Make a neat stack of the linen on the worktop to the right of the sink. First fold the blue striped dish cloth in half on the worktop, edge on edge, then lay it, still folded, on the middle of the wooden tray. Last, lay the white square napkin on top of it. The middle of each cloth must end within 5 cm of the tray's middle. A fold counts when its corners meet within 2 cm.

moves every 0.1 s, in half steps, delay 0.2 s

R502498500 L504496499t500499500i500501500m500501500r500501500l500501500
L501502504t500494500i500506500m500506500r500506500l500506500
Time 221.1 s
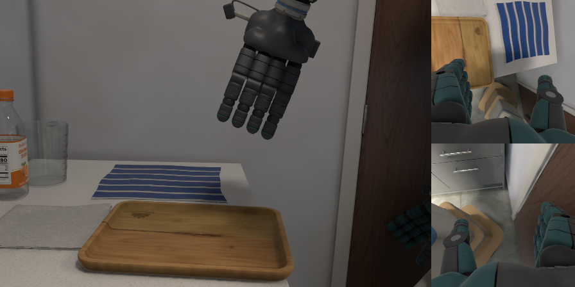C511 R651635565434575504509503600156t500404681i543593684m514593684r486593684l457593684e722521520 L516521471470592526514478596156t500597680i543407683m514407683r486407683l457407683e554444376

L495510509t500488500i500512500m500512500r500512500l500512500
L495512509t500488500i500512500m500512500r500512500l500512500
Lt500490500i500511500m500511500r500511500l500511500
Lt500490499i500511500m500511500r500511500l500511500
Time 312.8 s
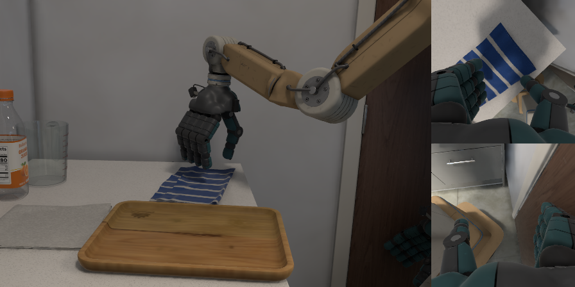C511 R651652566434575504509503600156t500404681i543593684m514593684r486593684l457593684e722537520 L498563538495600503579502561082t500554680i543446683m514446683r486446683l457446683e554516476

L490492501498526502500i500505500m500505500r500505500l500505500
L490492503498526502500t500498500i500505500m500505500r500505500l500505500
L492492503500526502500i500505500m500505500r500505500l500505500
L492492501500526502500t500495500i500505500m500505500r500505500l500505500
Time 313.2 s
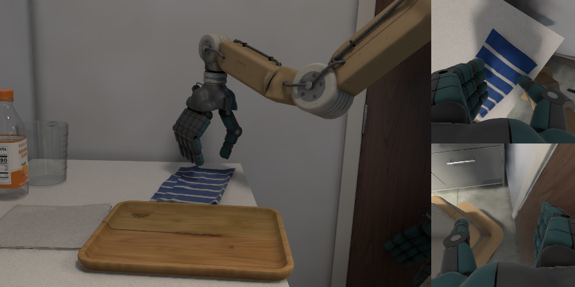C511 R651652566434575504509503600156t500404681i543593684m514593684r486593684l457593684e722537520 L495562539496600504590502544072t500549680i543451684m514451684r486451684l457451684e552514477

L492492499498526502500i500505500m500505500r500505500l500505500
L490492501498526502500t500495500i500505500m500505500r500505500l500505500
L490492503498526502500t500495500i500505500m500505500r500505500l500505500
L490492503500526502500t500495500i500505500m500505500r500505500l500505500
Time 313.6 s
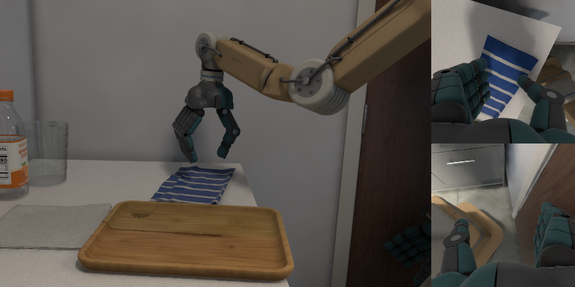C511 R651652565434575504509503600156t500404681i543593684m514593684r486593684l457593684e722537520 L493561539495600504597504524063t500545680i543456684m514456684r486456684l457456684e551512478

L492492501500526502500t500495500i500505500m500505500r500505500l500505500
L492492501498524502500t500495500i500505500m500505500r500505500l500505500
L494494501498520502500t500499500i500501500m500501500r500501500l500501500
L498494500500512502500t500492498i500503499m500503499r500503499l500503499
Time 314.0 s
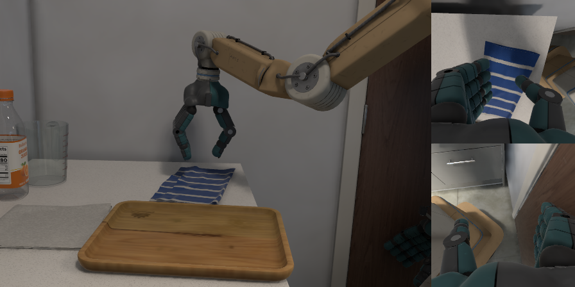C511 R651652566434575504509503600156t500404681i543593684m514593684r486593684l457593684e722537520 L491560540495600504600505504053t500541680i543462684m514462684r486462684l457462684e549510479

L500494500500506500500t500498500i500503500m500503500r500503500l500503500
L502496500t500495499
Lt500489497i500505499m500505499r500505499l500505499
Lt500499500i500501500m500501500r500501500l500501500
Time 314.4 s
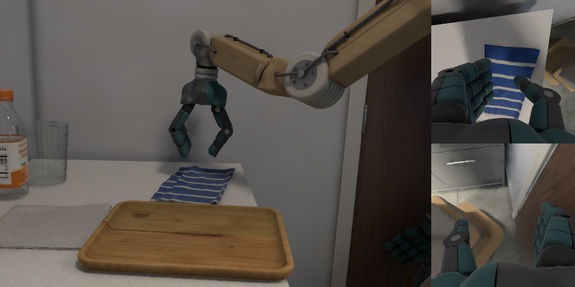C511 R651652565434575504509503600156t500404681i543593684m514593684r486593684l457593684e722537520 L489560541495600504600505496046t500537680i543465683m514465683r486465683l457465683e549509479

Lt500502501
Lt500505502
hold
L501498496
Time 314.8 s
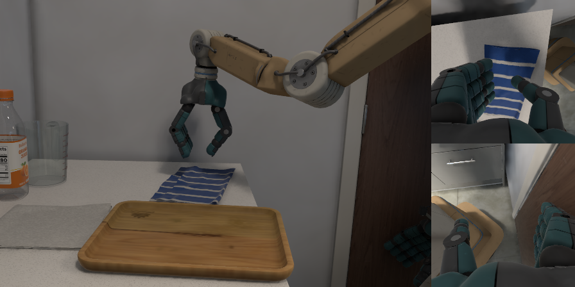C511 R651652566434575504509503600156t500404681i543593684m514593684r486593684l457593684e722537520 L490560541495600504600505496041t500534679i543467683m514467683r486467683l457467683e549509479

hold
hold
hold
L498498498500502500500t500499500i500501500m500501500r500501500l500501500
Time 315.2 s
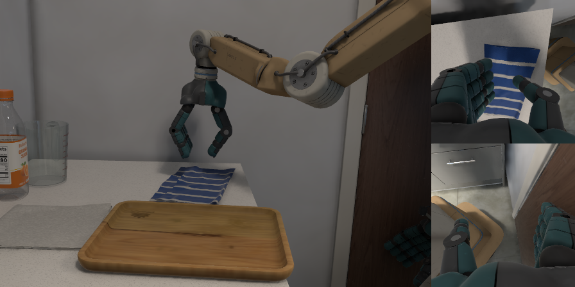C511 R651652565434575504509503600156t500404681i543593684m514593684r486593684l457593684e722537520 L489560540495600504600505496043t500536680i543467683m514467683r486467683l457467683e549509479

L494500499500504500500t500497500i500502500m500502500r500502500l500502500
L488502498498506498500t500497499i500501500m500501500r500501500l500501500
L484504498498508498500t500491498i500503500m500503500r500503500l500503500
L482504498498510498500t500496500i500504500m500504500r500504500l500504500
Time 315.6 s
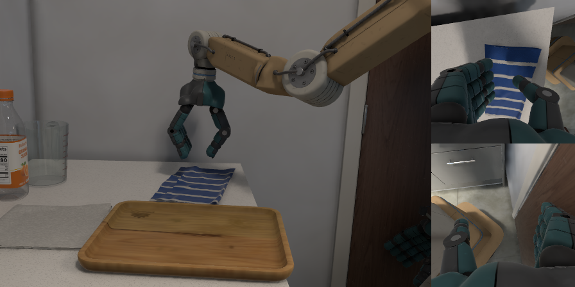C511 R651652565434575504509503600156t500404681i543593684m514593684r486593684l457593684e722537520 L488561540496600503600504493041t500535680i543468683m514468683r486468683l457468683e548507480

L481506496498510498500t500496500i500504500m500504500r500504500l500504500
L481504496498510498500t500497501i500504500m500504500r500504500l500504500
L483504496498510498500t500496500i500504500m500504500r500504500l500504500
L484506498498508498500t500496500i500504500m500504500r500504500l500504500
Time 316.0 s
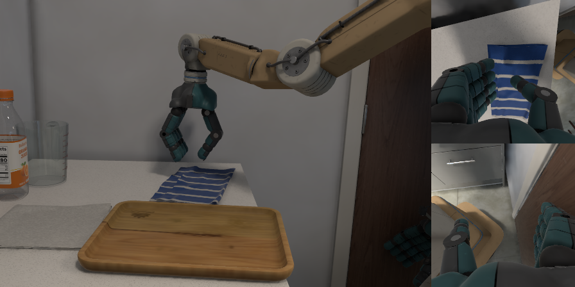C511 R651652566434575504509503600156t500404681i543593684m514593684r486593684l457593684e722537520 L483563540498600502599502485032t500530680i543472683m514472683r486472683l457472683e544502482

L486510498498508498500t500496500i500504500m500504500r500504500l500504500
L490516497t500496500i500504500m500504500r500504500l500504500
L492522499500504500500t500496500i500504500m500504500r500504500l500504500
L496522499t500496500i500504500m500504500r500504500l500504500
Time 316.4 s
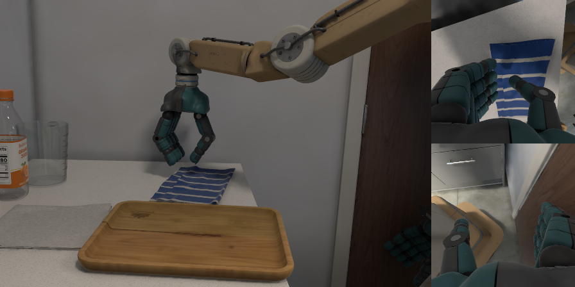C511 R651652566434575504509503600156t500404681i543593684m514593684r486593684l457593684e722537520 L479567540500600500598500479023t500526680i543477683m514477683r486477683l457477683e542496486

L500514498t500499500i500501500m500501500r500501500l500501500
L504506498t500492497i500503499m500503499r500503499l500503499
Lt500499500i500501500m500501500r500501500l500501500
Lt500496499i500501500m500501500r500501500l500501500
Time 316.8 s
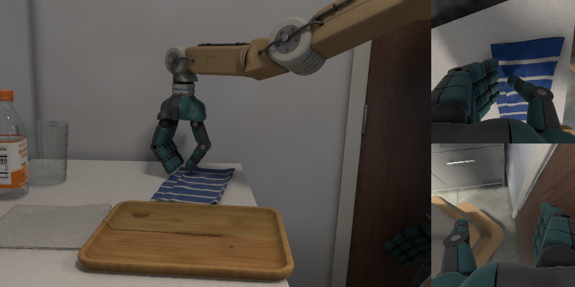C511 R651652566434575504509503600156t500404681i543593684m514593684r486593684l457593684e722537520 L478571540501600500598499478017t500523680i543480683m514480683r486480683l457480683e542493488

Lt500491497i500504499m500504499r500504499l500504499
Lt500483494i500507498m500507498r500507498l500507498
Lt500502501i500499500m500499500r500499500l500499500
Lt500499500i500501500m500501500r500501500l500501500
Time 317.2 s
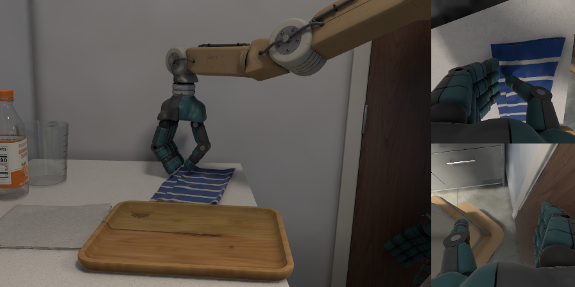C511 R651652565434575504509503600156t500404681i543593684m514593684r486593684l457593684e722537520 L478571540500600500598500478005t500515677i543484682m514484682r486484682l457484682e542493488

L506494497t500509504i500497502m500497502r500497502l500497502
hold
hold
hold
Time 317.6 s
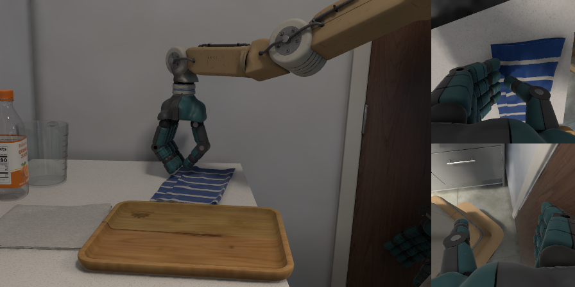C511 R651652565434575504509503600156t500404681i543593684m514593684r486593684l457593684e722537520 L478571540500600500598500478009t500518679i543482683m514482683r486482683l457482683e542494488

hold
L504500498
L504504498
L504506498
L505506495
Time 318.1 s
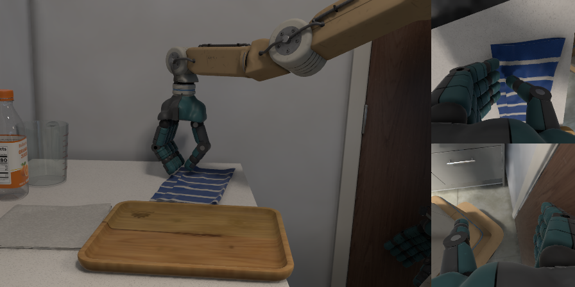C511 R651652566434575504509503600156t500404681i543593684m514593684r486593684l457593684e722537520 L478572540500600500598500478013t500520680i543482684m514482684r486482684l457482684e542493488

L505506495
L505508495
L504506498
L505496495
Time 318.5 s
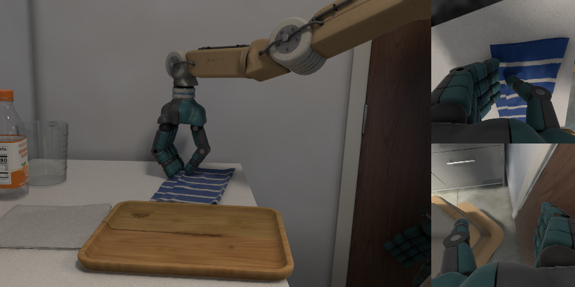C511 R651652566434575504509503600156t500404681i543593684m514593684r486593684l457593684e722537520 L478574540500600500598500478013t500520680i543482684m514482684r486482684l457482684e542492489

hold
hold
Lt500501501
hold
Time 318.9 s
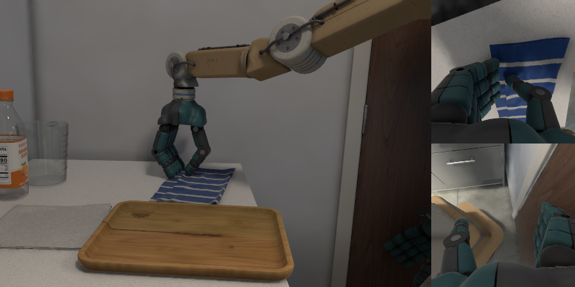C511 R651652566434575504509503600156t500404681i543593684m514593684r486593684l457593684e722537520 L478574540500600500598500478013t500520680i543482684m514482684r486482684l457482684e542492489

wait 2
Lt500502500
L504498498t500499500i500501500m500501500r500501500l500501500
L502498498t500496498i500502499m500502499r500502499l500502499
L502498498t500492497i500504499m500504499r500504499l500504499
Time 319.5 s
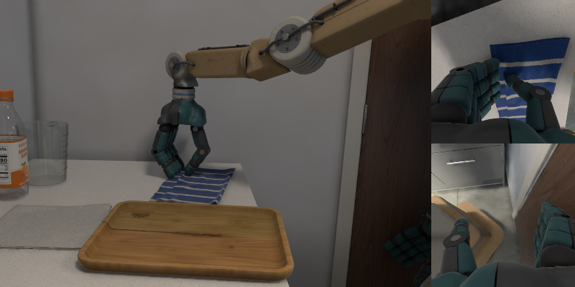C511 R651652565434575504509503600156t500404681i543593684m514593684r486593684l457593684e722537520 L478574540501600500598499478013t500521680i543482684m514482684r486482684l457482684e542492489

L500498498t500486495i500506498m500506498r500506498l500506498
L500496498t500485494i500507498m500507498r500507498l500507498
L502496498t500487495
L502496498i500504499m500504499r500504499l500504499
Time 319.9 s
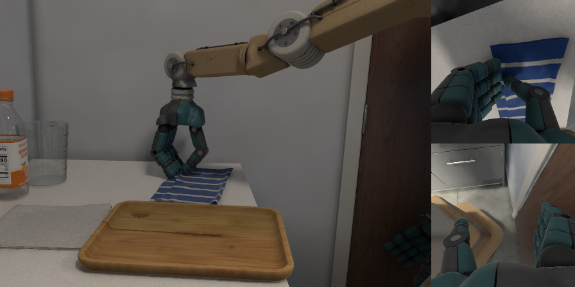C511 R651652566434575504509503600156t500404681i543593684m514593684r486593684l457593684e722537520 L477574541501600500598499478000t500511677i543487682m514487682r486487682l457487682e541489491

Lt500494498i500504499m500504499r500504499l500504499
hold
Lt500494498
Li500503499m500503499r500503499l500503499
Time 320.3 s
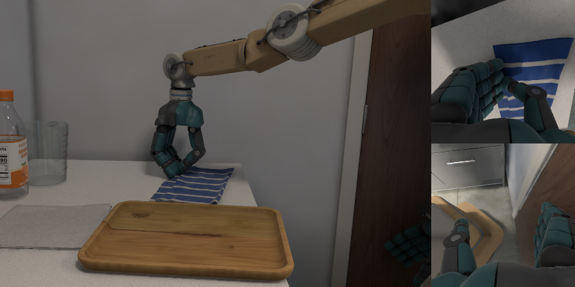C511 R651652565434575504509503600156t500404681i543593684m514593684r486593684l457593684e722537520 L476575541500600500598500478000t500506675i543490682m514490682r486490682l457490682e540486493

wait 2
L507488495500500502500i500504499m500504499r500504499l500504499
L507476495502500502500
L507466493502500504500t500498500i500502500m500502500r500502500l500502500
L505458493502500504500t500505503i500499501m500499501r500499501l500499501
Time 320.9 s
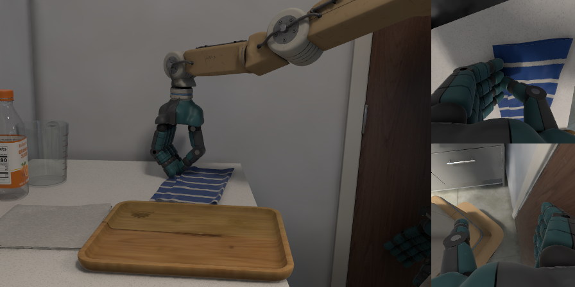C511 R651652566434575504509503600156t500404681i543593684m514593684r486593684l457593684e722537520 L477573541500600500598501478000t500506676i543491682m514491682r486491682l457491682e541491490

L505466495502500502500t500509504i500497501m500497501r500497501l500497501
L504476498t500509504i500497501m500497501r500497501l500497501
L504486498500500500500
hold
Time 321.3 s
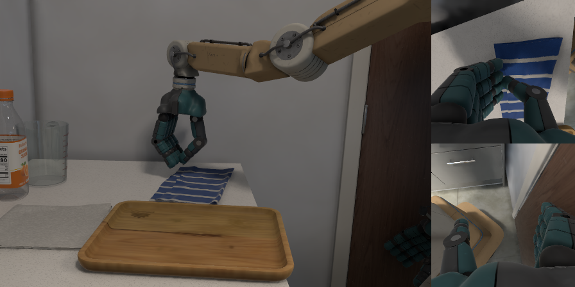C511 R651652565434575504509503600156t500404681i543593684m514593684r486593684l457593684e722537520 L477566541497600502598503478000t500512679i543488683m514488683r486488683l457488683e542496485

hold
hold
L506492487500488500500t500503500i500498500m500498500r500498500l500498500
L509488477500474500500t500503500i500497500m500497500r500497500l500497500
L510486464502460498500t500505500i500495500m500495500r500495500l500495500
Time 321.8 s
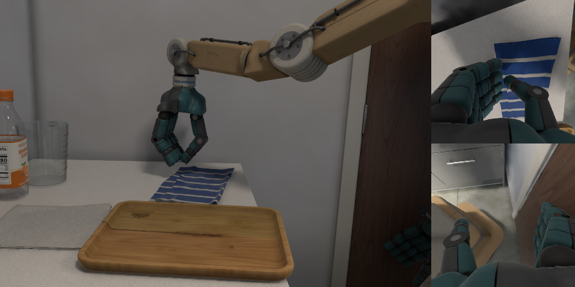C511 R651652566434575504509503600156t500404681i543593684m514593684r486593684l457593684e722537520 L477566540497600502598503479002t500515680i543487683m514487683r486487683l457487683e542497484

L511482456502450498500t500503500i500497500m500497500r500497500l500497500
L514480450499446496500t500506500i500495500m500495500r500495500l500495500
L514480452499446496500t500503500i500498500m500498500r500498500l500498500
L512482454499446496500t500507500i500494500m500494500r500494500l500494500
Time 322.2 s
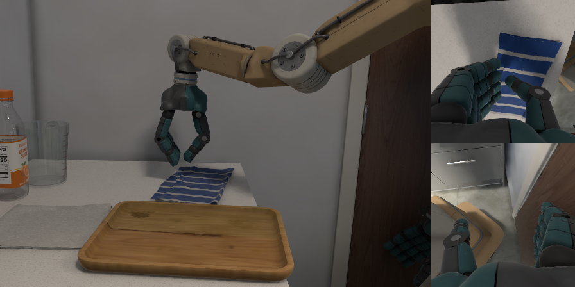C511 R651652565434575504509503600156t500404681i543593684m514593684r486593684l457593684e722537520 L479563532497600502599502512010t500519680i543483683m514483683r486483683l457483683e542504475

L512486452499446496500t500503500i500498500m500498500r500498500l500498500
L514488450498446498500t500507500i500493500m500493500r500493500l500493500
L514490450498446498500t500503500i500498500m500498500r500498500l500498500
L514492452498446498500t500507500i500493500m500493500r500493500l500493500
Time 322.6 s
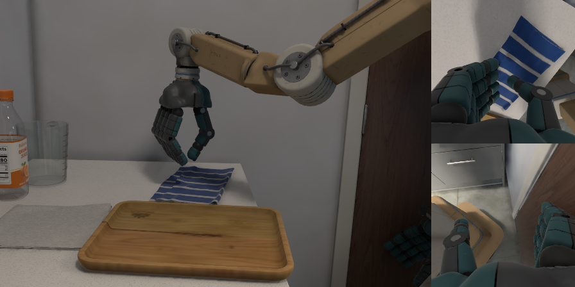C511 R651652565434575504509503600156t500404681i543593684m514593684r486593684l457593684e722537520 L481559522499600501586501552020t500524680i543479683m514479683r486479683l457479683e543508466

L514494452498448498500t500503500i500498500m500498500r500498500l500498500
L514496450498448498500t500507500i500493500m500493500r500493500l500493500
L513498448498446500500t500503500i500498500m500498500r500498500l500498500
L512500450498446500500t500507500i500493500m500493500r500493500l500493500
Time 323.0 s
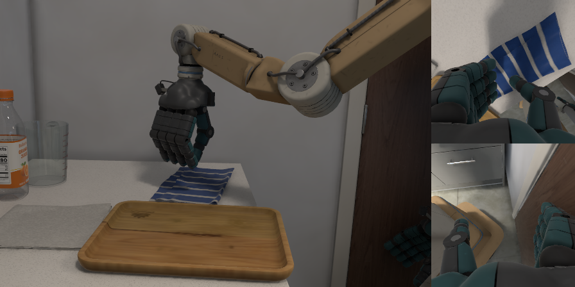C511 R651652565434575504509503600156t500404681i543593684m514593684r486593684l457593684e722537520 L484558511499600499557501582030t500529681i543473683m514473683r486473683l457473683e543512456

L512500452498450500500t500503500i500498500m500498500r500498500l500498500
L511498462498462500500t500507500i500494500m500494500r500494500l500494500
L509498477498476500500
L507498489500488500500i500496500m500496500r500496500l500496500
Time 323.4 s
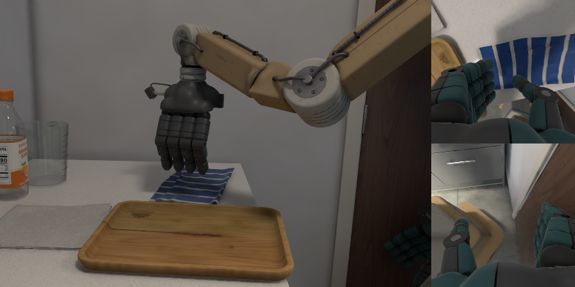C511 R651652565434575504509503600156t500404681i543593684m514593684r486593684l457593684e722537520 L486559500499600497521503598040t500534681i543468684m514468684r486468684l457468684e544514447

L504498498500496500500
hold
hold
hold
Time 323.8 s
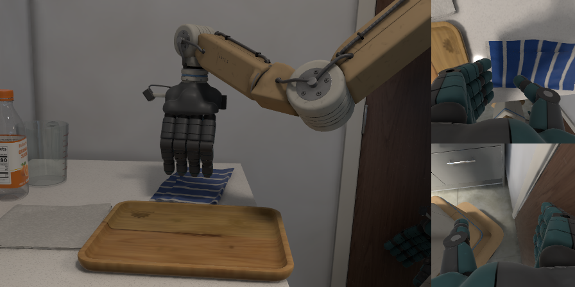C511 R651652565434575504509503600156t500404681i543593684m514593684r486593684l457593684e722537520 L486559498499600497513503599049t500539681i543464684m514464684r486464684l457464684e545514445

hold
hold
L504496501
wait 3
L502504502
L502512500
